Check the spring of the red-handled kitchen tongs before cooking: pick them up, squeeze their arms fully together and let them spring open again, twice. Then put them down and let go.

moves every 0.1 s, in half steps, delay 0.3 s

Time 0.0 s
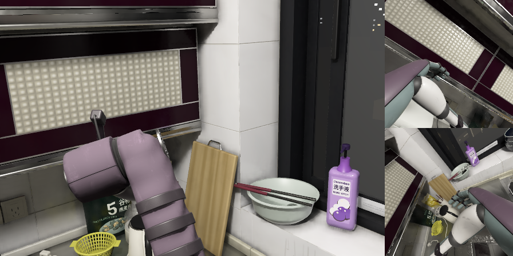C515 R453569429443535575582529549114t515476637i521609641m504609641r487610636l472611618e499619337 L343586410537512592584538462114t515524637i521391641m504391641r487390636l472389618e341612262

hold
R498500502
Ri501500500r500488501l500497502
Ri502500500m501500500r501451491l498472508 L498500502
Ri502500500m502500500r502429464l501433494 L498500502
Rm502500500r504442438l505426459
Ri501500500r502473452l506456439
R500500500
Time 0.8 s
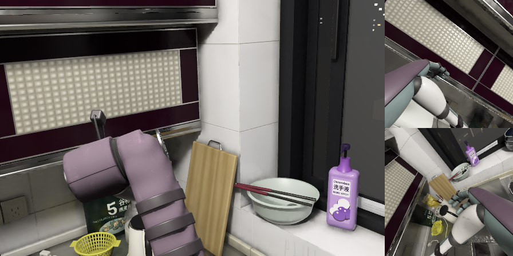C515 R453569429443534575582529549114t515476637i523609641m505609641r488574632l471591625e499619338 L343586409537512592584538462114t515524637i521391641m504391641r487390636l472389618e341613262

Rr501499492l501503483
Rr500501494l501501495
R500496502 L500498502
R498490502e500490500 L500492502e500490500
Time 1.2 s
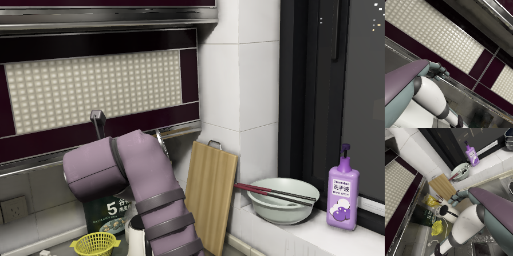C515 R453569429443534575582529549114t515475637i524609641m506609641r491531575l477531565e499619337 L343586410537512592584538462114t515524637i521391641m504391641r487390636l472389618e341613262

R498480502e500480500 L500480502e500480500
R498470500e500468500 L498468500e500468500
R500458500e500458500 L498458500e500458500
R500448500e500450500 L498448500e498452500
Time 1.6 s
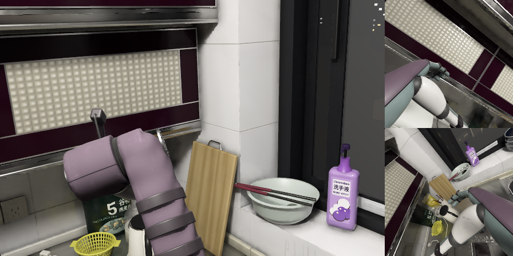C515 R453568429443534575582529549114t515475637i524609641m506609641r491532571l477531563e499618338 L343585410537512592584538462114t515524637i521391641m504391641r487390636l472389618e341611262

R498438502e496442504 L500438500e494448502
R498436502e494440504 L500436502e492448502
R498440502e496442504 L498440502e494448502
R500444502e498446500 L498444502e496448502
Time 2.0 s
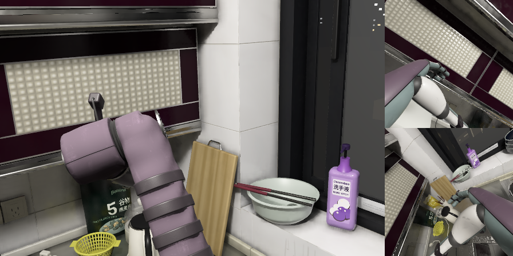C515 R453560428443534575582529549114t515475637i524609641m506609641r491532571l477531563e499610338 L343577409537512592584538462114t515524637i521391641m504391641r487390636l472389618e341604262

R500446502e500448500 L498446500e498448500
R500448500e502448498 L500450500e502448500
R498448500e502448500 L500448500e502446500
R498446500e500446500 L500446502e500446500
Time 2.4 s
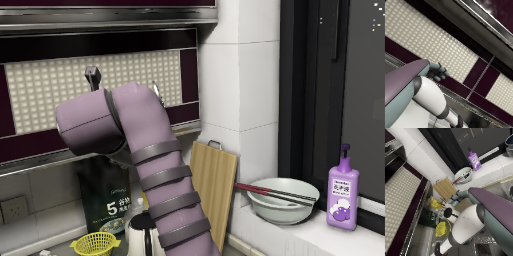C515 R453550429443535575582529549114t515475637i524609641m506609641r491532571l477531563e498600338 L343567410537512592584538462114t515524637i521391641m504391641r487390636l472389618e340595262

R498446502e500446500 L498446502e500446500
R500444502e500446500 L498446502e498446500
R500446502e500446500 L498448502e502446500
R500448502e502448500 L500448500e502446500
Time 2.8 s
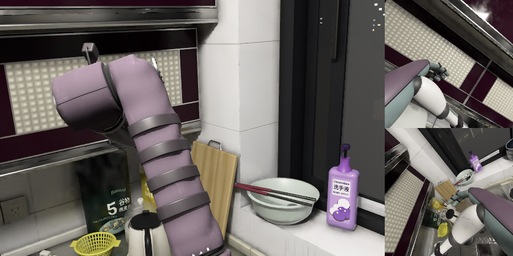C515 R453541428443534575582529549114t515475637i524609641m506609641r491532571l477531563e498591338 L343558410537512592584538462114t515524637i521391641m504391641r487390636l472389618e340586262

R498448502e500448500 L500446500e502446500
R498448502e500448498 L500448500e502446500
R498446500e500446500 L498446502e500446500
R498446500e500446500 L498446502e500446500
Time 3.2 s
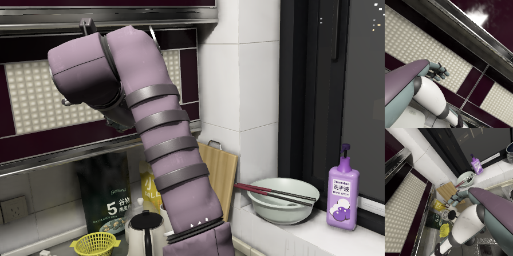C515 R453532429443534575582529549114t515475637i524609641m506609641r491532571l477531563e498582338 L343549410537512592584538462114t515524637i521391641m504391641r487390636l472389618e340577262

R500446500e500446500 L498446502e498446500
R500446502e500446500 L500446502e500446500
R500446502e500446500 L500446502e500446500
R498448502e500448500 L500448502e502446500
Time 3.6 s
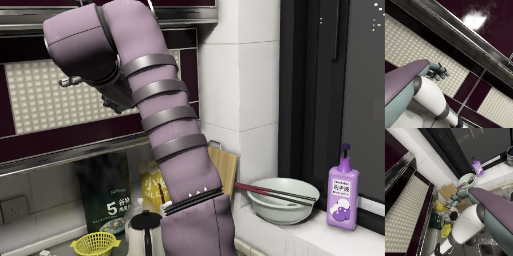C515 R453523428443534575582529549114t515475637i524609641m506609641r491532571l477531563e498573338 L343540410537512592584538462114t515524637i521391641m504391641r487390636l472389618e340568262

R498446502e500446500 L498446500e500448500
R498446502e500446500 L498448500e500448500
R500446502e500448500 L498448500e500446498
R500450500e502448498 L498450502e504446498
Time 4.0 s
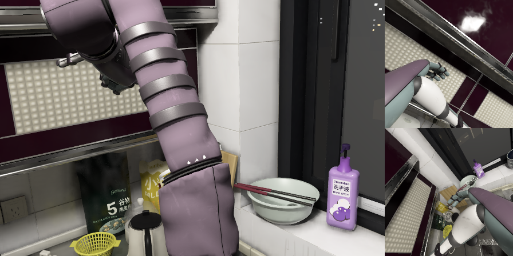C515 R453514429443535575582529549114t515475637i524609641m506609641r491532571l477531563e498565338 L343531410537512592584538462114t515524637i521391641m504391641r487390636l472389618e340559262

R500456500e504452496 L500456502e508444498
R498466500e506460494 L500464502e510452498
R498476502e504472496 L500476500e508466498
hold
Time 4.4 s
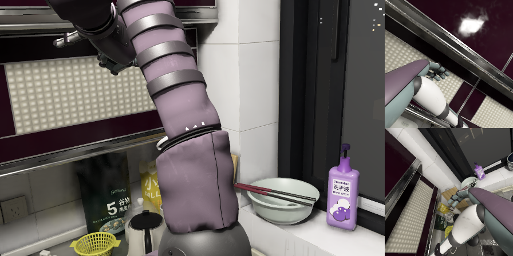C515 R453506428443535575582529549114t515475637i524609641m506609641r491532571l477531563e499556338 L343523410537512592584538462114t515524637i521391641m504391641r487390636l472389618e340550262

hold
L498498502
hold
hold
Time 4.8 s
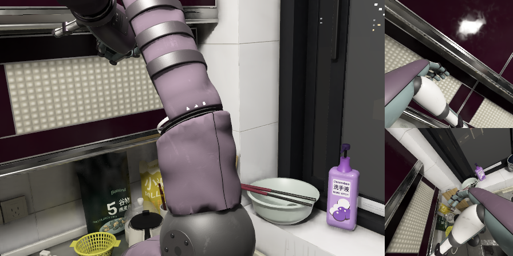C515 R453503428443534575582529549114t515475637i524609641m506609641r491532571l477531563e499552337 L343520409537512592584538462114t515524637i521391641m504391641r487390636l472389618e341546261

R502502504t500501501i500499500m500499500
R515516518498498494500t500511502i500488500m500488500
R529532533496496488500
R548552553491496482500t500512501i500489500m500488500
R560564566489494478500t500514500i500489500m500488500
R566572572489494476500t500513500i500488500m500488500
